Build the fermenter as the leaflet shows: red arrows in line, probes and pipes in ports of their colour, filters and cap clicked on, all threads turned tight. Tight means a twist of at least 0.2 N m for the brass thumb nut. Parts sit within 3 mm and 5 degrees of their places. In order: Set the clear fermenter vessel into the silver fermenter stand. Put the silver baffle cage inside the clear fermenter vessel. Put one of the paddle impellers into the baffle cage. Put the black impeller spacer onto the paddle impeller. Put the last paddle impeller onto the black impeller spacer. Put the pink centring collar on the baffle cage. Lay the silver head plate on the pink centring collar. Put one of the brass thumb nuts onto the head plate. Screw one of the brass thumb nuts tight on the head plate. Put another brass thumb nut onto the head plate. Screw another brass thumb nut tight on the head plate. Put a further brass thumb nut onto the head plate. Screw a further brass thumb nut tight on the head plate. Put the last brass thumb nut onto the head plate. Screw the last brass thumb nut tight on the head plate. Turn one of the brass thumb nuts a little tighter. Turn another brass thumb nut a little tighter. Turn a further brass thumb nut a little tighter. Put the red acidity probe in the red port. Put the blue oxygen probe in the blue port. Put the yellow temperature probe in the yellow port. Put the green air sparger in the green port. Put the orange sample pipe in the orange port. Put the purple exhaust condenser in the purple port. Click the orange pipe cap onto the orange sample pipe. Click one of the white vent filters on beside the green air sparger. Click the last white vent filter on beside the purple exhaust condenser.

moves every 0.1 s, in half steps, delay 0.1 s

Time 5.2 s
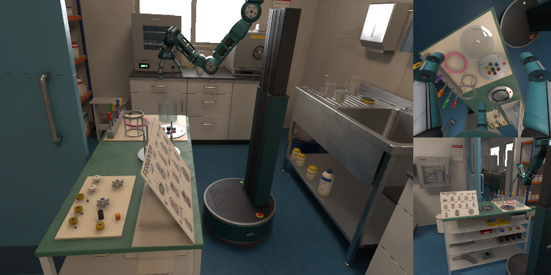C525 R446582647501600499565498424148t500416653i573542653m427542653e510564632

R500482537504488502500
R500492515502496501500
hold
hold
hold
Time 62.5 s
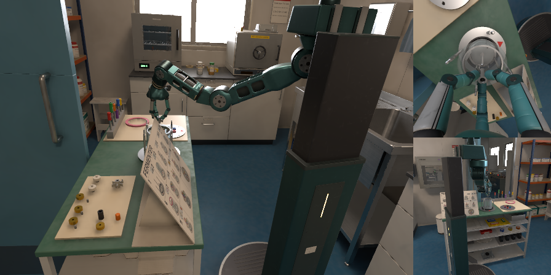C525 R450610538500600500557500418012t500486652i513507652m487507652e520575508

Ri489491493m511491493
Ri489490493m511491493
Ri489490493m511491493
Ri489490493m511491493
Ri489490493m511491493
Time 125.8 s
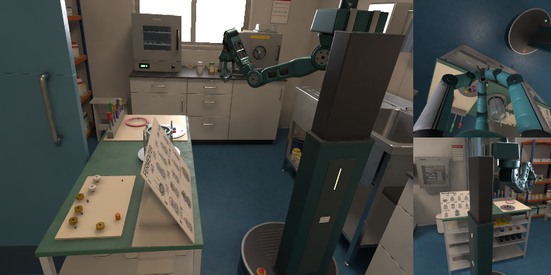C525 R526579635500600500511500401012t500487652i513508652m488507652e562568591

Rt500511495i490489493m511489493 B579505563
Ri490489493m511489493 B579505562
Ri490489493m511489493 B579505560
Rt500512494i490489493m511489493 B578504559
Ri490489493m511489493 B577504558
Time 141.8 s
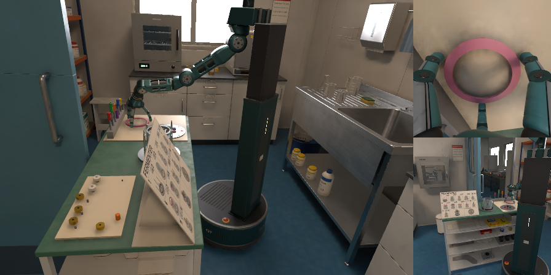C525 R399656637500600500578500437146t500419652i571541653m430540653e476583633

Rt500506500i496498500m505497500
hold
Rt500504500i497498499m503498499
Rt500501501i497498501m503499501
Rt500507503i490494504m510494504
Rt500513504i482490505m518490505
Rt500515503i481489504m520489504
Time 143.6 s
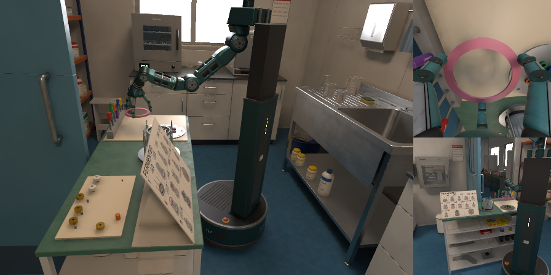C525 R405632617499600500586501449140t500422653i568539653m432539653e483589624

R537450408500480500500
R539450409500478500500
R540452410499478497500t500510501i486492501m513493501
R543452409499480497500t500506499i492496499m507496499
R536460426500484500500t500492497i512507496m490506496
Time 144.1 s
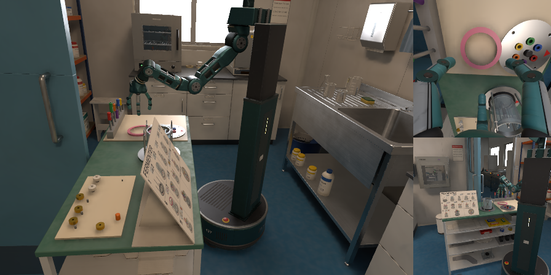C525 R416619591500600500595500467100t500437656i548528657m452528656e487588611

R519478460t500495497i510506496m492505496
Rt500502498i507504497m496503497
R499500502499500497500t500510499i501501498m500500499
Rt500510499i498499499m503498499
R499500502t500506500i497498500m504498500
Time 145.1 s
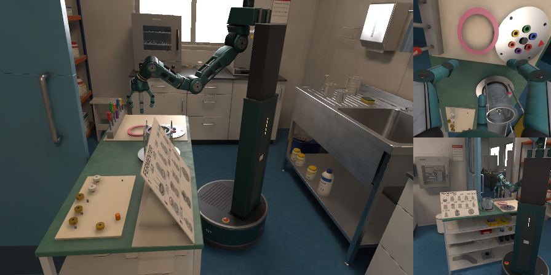C525 R419615584500600500596500473097t500442652i551529653m453527652e487587608

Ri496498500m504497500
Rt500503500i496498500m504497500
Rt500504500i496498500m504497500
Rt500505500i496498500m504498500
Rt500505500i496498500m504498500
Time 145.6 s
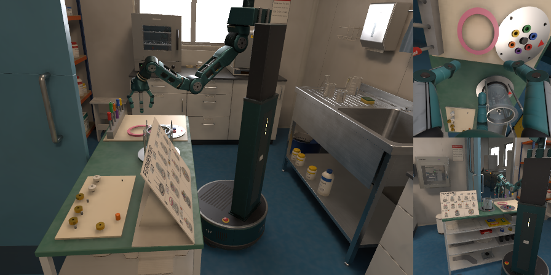C525 R419615584500600500596500472087t500447652i546527653m458524652e487587608

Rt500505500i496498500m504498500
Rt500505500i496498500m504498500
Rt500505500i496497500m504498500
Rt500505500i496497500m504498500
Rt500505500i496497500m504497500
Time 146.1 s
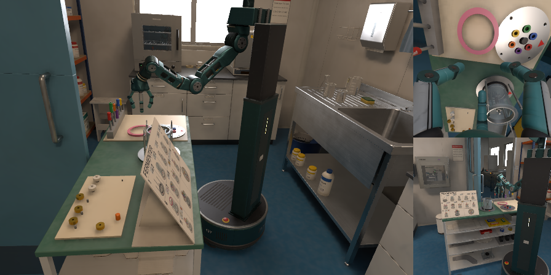C525 R419615584500600500596500473073t500455652i541523653m463521652e487587608

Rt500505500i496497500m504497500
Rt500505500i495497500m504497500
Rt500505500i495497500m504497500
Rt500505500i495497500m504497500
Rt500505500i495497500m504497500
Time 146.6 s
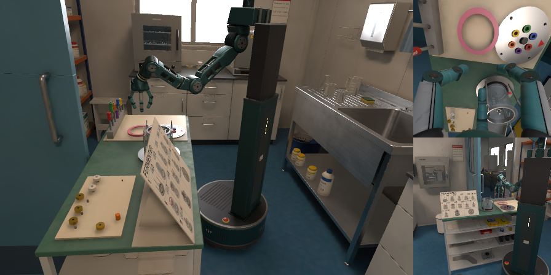C525 R419615584500600500596500473057t500463652i533519653m470518652e487587608

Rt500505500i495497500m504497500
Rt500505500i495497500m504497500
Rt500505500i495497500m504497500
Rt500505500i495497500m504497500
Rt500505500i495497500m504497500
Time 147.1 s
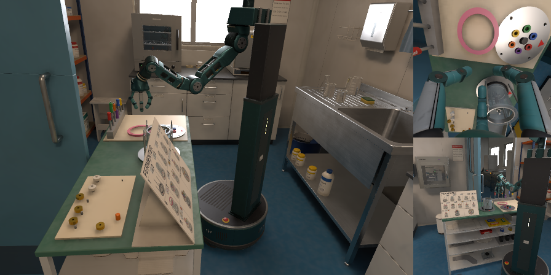C525 R419615584500600500596500473043t500470652i527515653m475514652e487587608

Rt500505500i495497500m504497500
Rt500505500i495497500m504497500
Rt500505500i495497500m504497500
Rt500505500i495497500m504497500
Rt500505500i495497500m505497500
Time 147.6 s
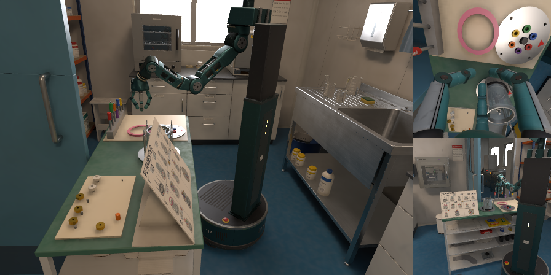C525 R419615584500600500596500473026t500479652i519511653m482510653e487587608

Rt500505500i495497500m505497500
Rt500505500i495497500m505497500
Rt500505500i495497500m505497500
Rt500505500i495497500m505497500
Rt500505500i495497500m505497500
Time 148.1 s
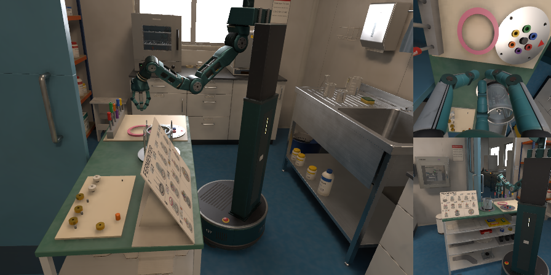C525 R419615584500600500596500473012t500486652i512507653m488507653e487587608

Rt500505500i495497500m505497500
Rt500503500m503498500
R500498500t500493500i506503499m493504499
R499496502t500487500i511507499m488507499
R498494503t500483499i516509499m484509499
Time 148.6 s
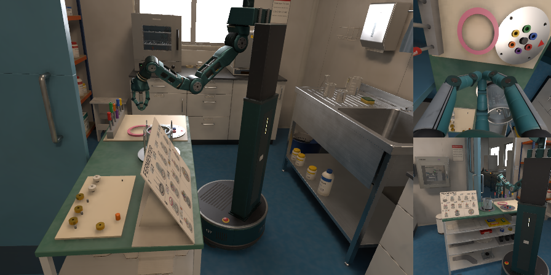C525 R419615584500600500596500473007t500487653i510506653m490506652e487587608

R499496506t500482500i517510500m483510500
R499498506500498500500t500482500i517510500m483510500
R499504506t500482500i517510500m483510500
R497506505t500482500i517510500m484510500
R497510505t500482500i516510500m484509500
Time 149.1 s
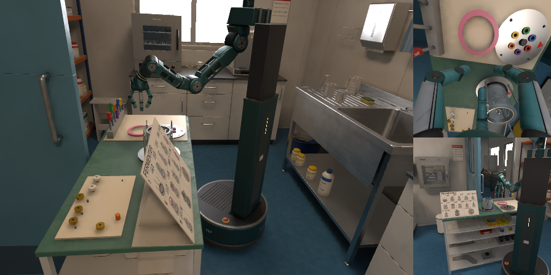C525 R419614585500600500596500473058t500462653i532518652m468518652e487587609

R496510507t500482500i516509500m484509500
R498512508500498500500t500482500i516509500m484509500
R498512508t500483500i516509500m484510500
R498514508t500483500i516509500m484509500
R498514508t500483500i516509500m484509500
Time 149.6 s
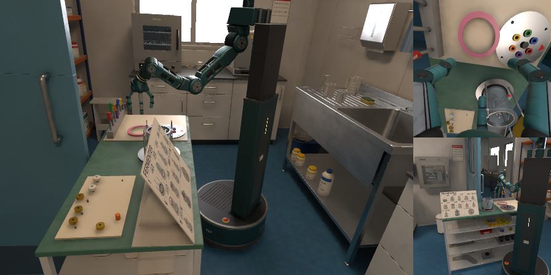C525 R418617587500600500597500474114t500434653i556533653m444532653e487588610

R497514510500498500500i512507500m488507500
R495514509t500493500
R494516510500498500500i502501500
R496516511500498500500
R496516511
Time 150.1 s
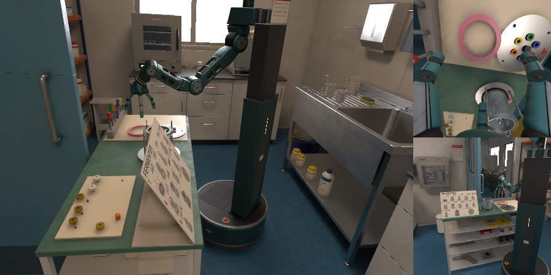C525 R417621589501600500597500476148t500415653i573542653m426542653e488590612

R496516511499498502500
R496518511
R496518511500498500500
R494516510500498500500
R496516511500498500500
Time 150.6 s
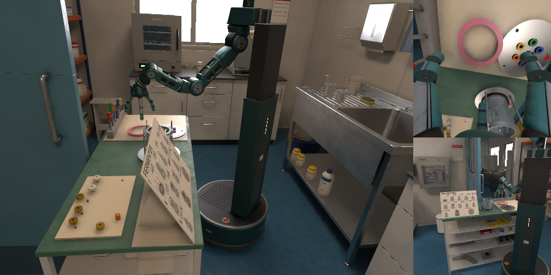C525 R416625592500600500597500477148t500415653i573542653m426542653e489591614

R496518511500498500500
R496518511500498500500
R496516511500498500500
R496516511
R494516510500498500500
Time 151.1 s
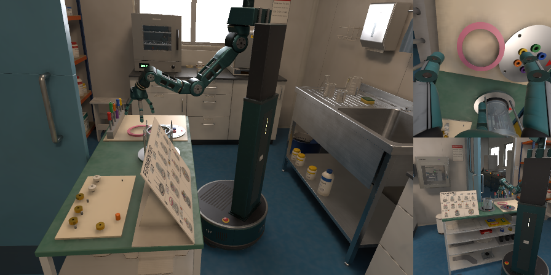C525 R415629595500600500598500479148t500415653i573542653m426542653e489592616

R496516511500498500500
R496516511
R496518511499498502500
R496518511
R496516511500498500500
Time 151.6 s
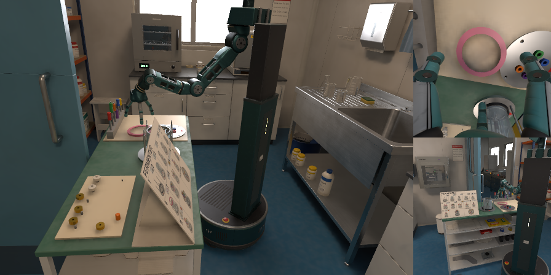C525 R413634597500600500598500480148t500415653i573542653m426542653e489594618

R496516511500498500500
R494516510
R497516510500498500500
R496514507
R499514506
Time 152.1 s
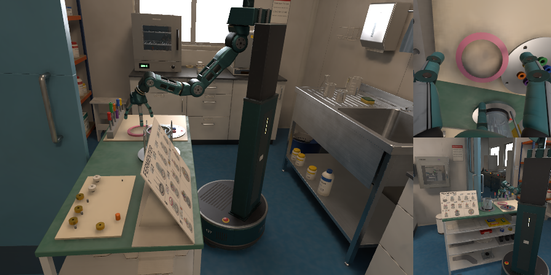C525 R412638600500600500598500482148t500415653i573542653m426542653e490595620

R500514504
R498512503
R498512503500498500500
R499510502
R501510503
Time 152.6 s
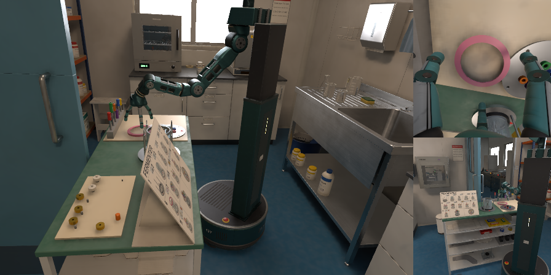C525 R411642601500600500599500483148t500415653i573542653m426542653e490595621

R499510502
R501510503
R500508500
R500506500
R500504500
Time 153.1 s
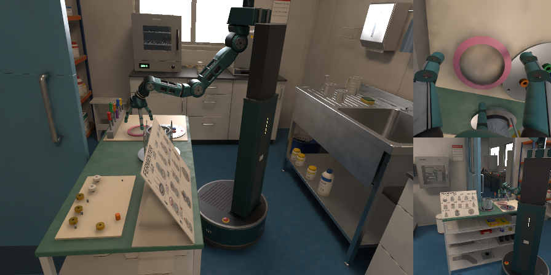C525 R411644601500600500599500483148t500415653i573542653m426542653e490595621

hold
hold
hold
R500518500502500497500
R499534502501500494500
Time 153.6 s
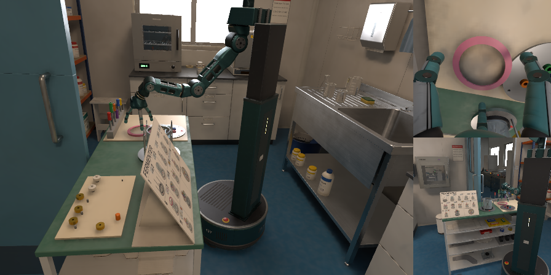C525 R411646602501600500599499483148t500415653i573542653m426542653e490595621

R498538499501500494500
R497532501499500497500
R498530499
R502530501
R500518500
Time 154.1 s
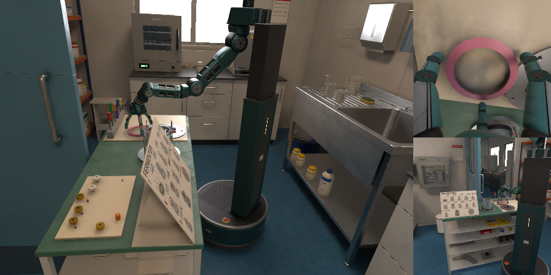C525 R411654601504600500599496483148t500415653i573542653m426542653e489594620

R500508500
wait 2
Rt500503500i497498500m503498500
Rt500506500i495497500m505497500
hold
Ri497498499m503498499
Rt500501501i497498501m503498501
Rt500507502i490494503m510494503
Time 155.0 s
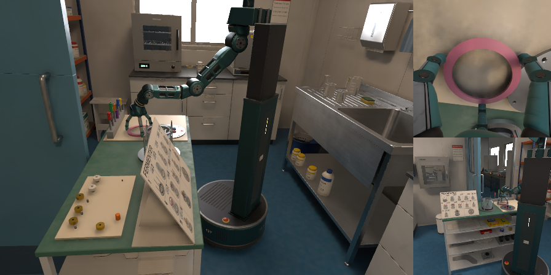C525 R411656601504600500599496483143t500420653i569540652m431540652e489594620

Rt500513503i482490505m517490505
Rt500514503i481489504m519489504
R502496501t500514503i482489504
R503478499
R502456497
R507430481500498500500
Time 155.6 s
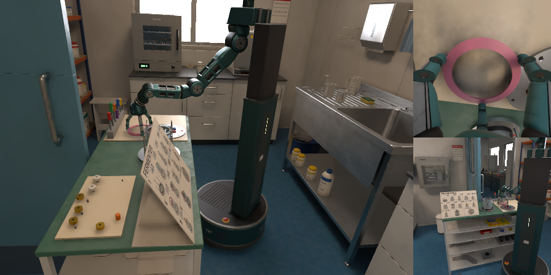C525 R412651601504600500599496483140t500421653i568539653m432539653e489594620

R514414464500496500500
R522408446500494500500
R529410438502492501500
R531412435502492501500
R531410435500492500500
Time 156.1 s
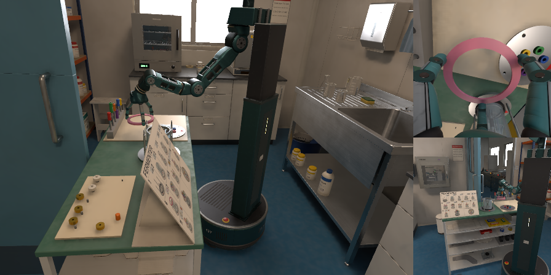C525 R417629589502600501599498488140t500421653i568539653m432539653e490592614

R532408437500494500500
R533412438500492500500
R539430428499492502500
R545452418499490502500
R555476409500488500500
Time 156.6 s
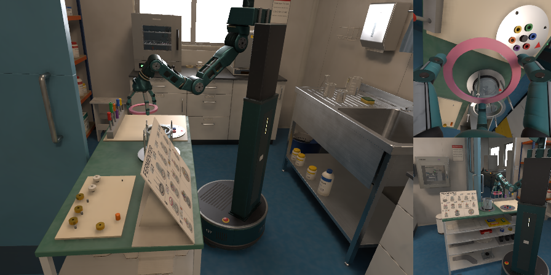C525 R427610571501600501600500495140t500421653i568539653m432539653e490586602

R560488405500488500500
R562498404499488502500
R563500407499488502500
R563504412499488502500
R559508418497490501500
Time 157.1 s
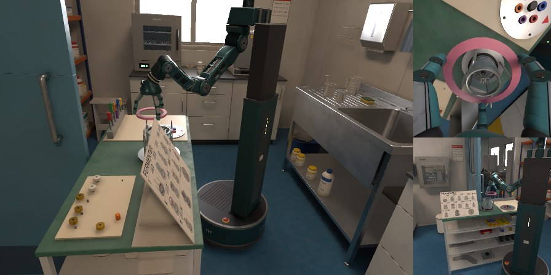C525 R441609549499600501600501505140t500421653i568539653m432539653e497585592

R547520439497492501500i482488504m517489504
R529526461i483488504m517489504
R514522483i483488504m517489504
Ri483488504m517488504
Ri483488504m517488504
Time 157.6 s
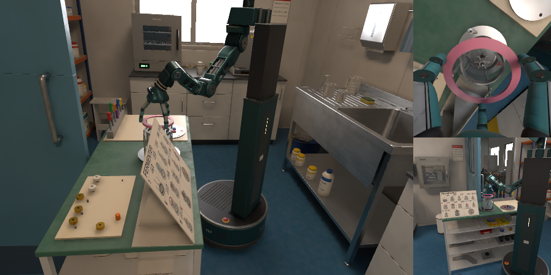C525 R449614537499600500600501510140t500421653i568539653m432539653e504585587

Ri483488504m517488504
Ri483488504m517488504
Ri483488504m517488504
R499508502499498502500i483488504m517488504
R501524503i483488504m517488504
R502534501499500502500i483488504m517488504
R502532501i483488504m517488504
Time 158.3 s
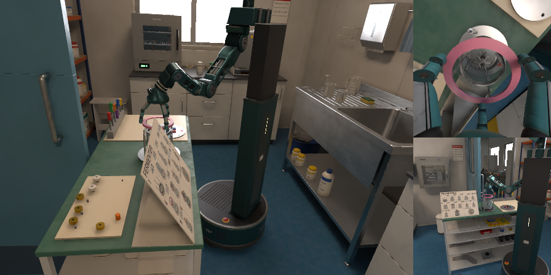C525 R449617538498600499599502510140t500421653i568539653m432539653e505587588

R500526500i483488504m517488504
R500520500i483488504m517488504
R500518500i483488504m517488504
R500516500i483488504m517488504
R500514500i483488504m517488504
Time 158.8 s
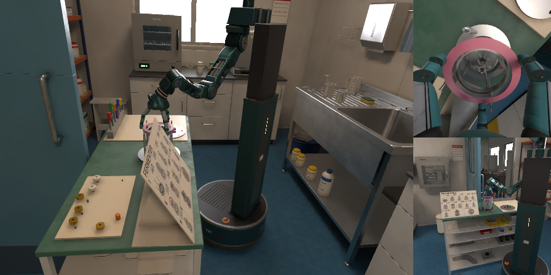C525 R449623538498600499599502510140t500421653i568539653m432539654e506589590

R500506500i483488504m517488504
Ri483488504m517488504
Ri483487504m517488504
Ri483487504m517488504
R500502500t500507502i492494503m508494503
Rt500499500i500500501m500500501
Ri501500500m499500500
Rt500499500i501501500m499501500
Rt500498500i501501500m499501500
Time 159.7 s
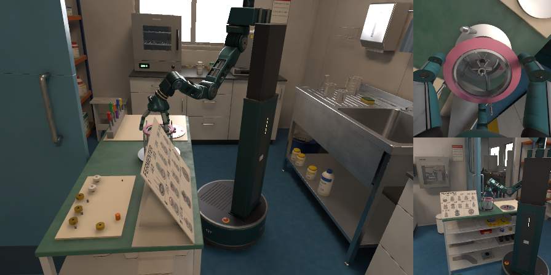C525 R449624538498600499599502510144t500419653i569540653m431540653e506589590

Rt500498500
hold
Rt500499500i501501500m499501500
R500488500
R500470500i502501499m498501499
R500466500
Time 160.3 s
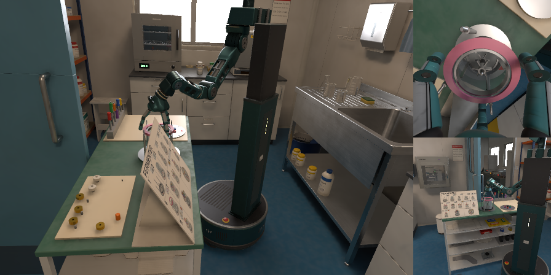C525 R449623538498600499599502510148t500416653i572541653m428541653e506589590

R502480501
hold
hold
hold
R500492500t500505500i495497500m505497500
R500484500t500511500i490494500m510494500
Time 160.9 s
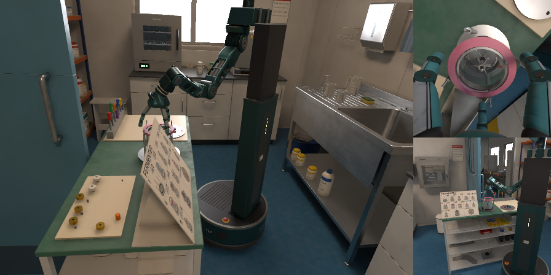C525 R450619538498600499599502510148t500417653i571541653m429541653e505588589

R500476500t500511500i490494500m510494500
R499472502t500509499i490494499m509495499
R498466508t500506500i490494500m509495500
R496464514t500505500i490494500m510494500
R496472528t500506500i489494500m511494500
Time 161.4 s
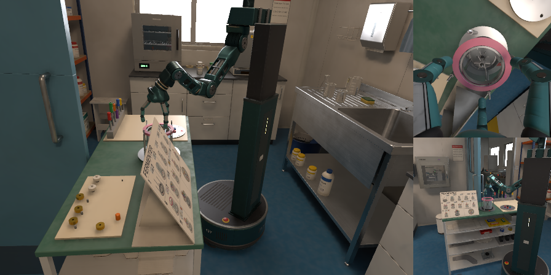C525 R449612539498600499599503510117t500431653i556532652m443533653e504586588

R495482541t500507499i489494500m510494500
R493496552t500508499i490494500m510494500
R493500552t500508500i489494500m510494500
R493504552503500499500t500509500i490494500m510494500
R494500550t500509500i490494500m510494500
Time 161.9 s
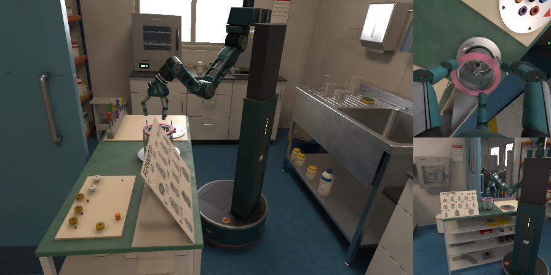C525 R448609551498600499599503510082t500444652i539523652m460523653e503590594

R496500551t500509500i490494500m510494500
R496500551t500511500i490494500m511494500
R498500552t500512500i490494500m511494500
R498498552t500512500i490494500m511494500
R498498552501500498500t500512500i496497500m505497500
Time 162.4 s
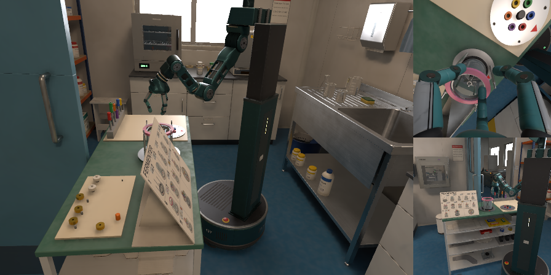C525 R447609564498600499599502510048t500461652i525514653m475514653e502595601

R500500551t500512500i496497500m505497500
R501506549t500512500
R501512549t500501499i495497498m505497498
R502520548t500504498i490494496m510494496
R503526543t500501500i499500500m501500500
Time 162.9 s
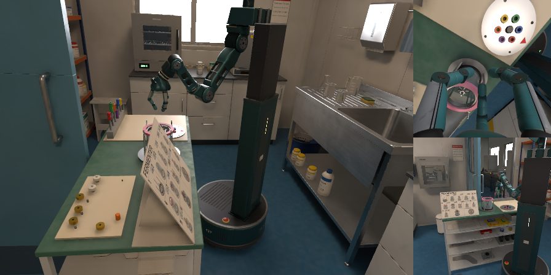C525 R447611575498600500599502510031t500473652i519511652m481511652e503598606

R505530540501498498500t500506499i497498499m504498499
R505530540t500509497i493496496m507496496
R505532540t500500501i504502501m496502501
R505532540t500498502
R505532540
